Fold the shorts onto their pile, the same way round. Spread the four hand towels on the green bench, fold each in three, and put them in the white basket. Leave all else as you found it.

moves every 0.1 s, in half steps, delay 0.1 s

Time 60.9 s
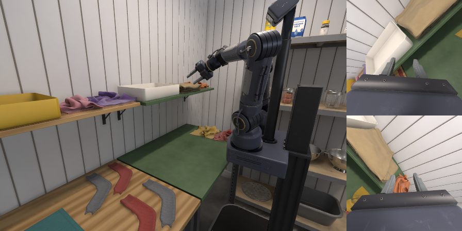C516 R570487576423531555504416554049e614497471 L525520504433558546574561529049e580483400

R515466512483506512500e503484520 L493524448509486478500
R511474509487504511500e501488515 L493520460507488483500
Re500494506 L497510480503494491500
R503496503 L500504494501498496500
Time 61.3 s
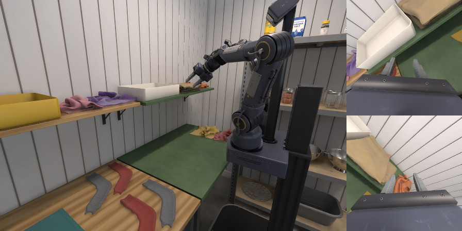C516 R572482577422531555512422561049e615495474 L524524495437564545578550538049e584485395

R503500501500500500500
hold
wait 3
R501500502
hold
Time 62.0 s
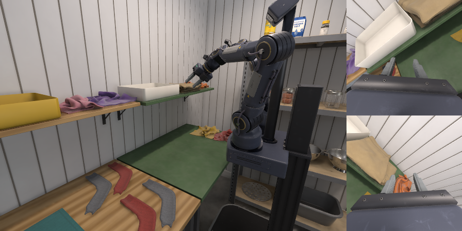C516 R572482578422531555512422561049e614495474 L524524495438564544578549538049e585485395

hold
hold
hold
R506500504500502500500
R515504518499506498500
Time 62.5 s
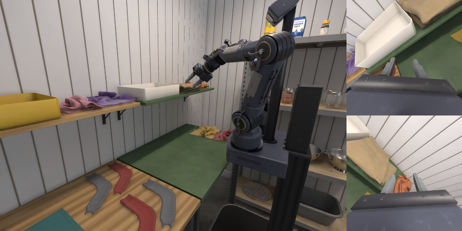C516 R572482578422531555512422561049e614495474 L524524495438564544578549538049e585485395

R530508538501510497500e509486514
R545512559503514495500e517478524
R560520573502518493500e519472532
R571526579499520490500e524468538
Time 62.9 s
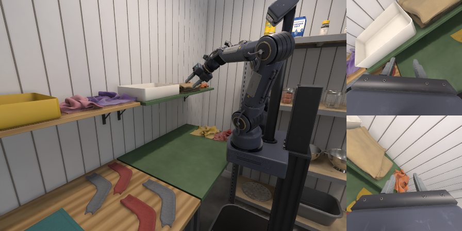C516 R578484587428532561515421559049e616492477 L524524495438564544578549538049e585485395

R571524573493518492500e539464540
R558514548483512499500e562462534
R541500520473508507500e583464527
R527492504466504512500e596466529
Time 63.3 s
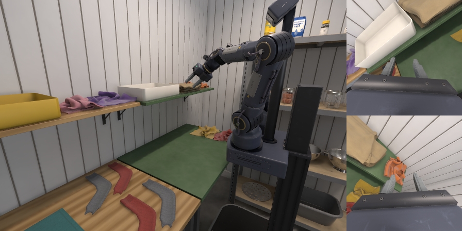C516 R591488599436540565519426564049e624485485 L524524495438565544578549538049e585485395

R522492503462504513500e602470539
R520496510462506513500e601474550
R520500521461510511500e602478565
R515502531463512508500e593484576
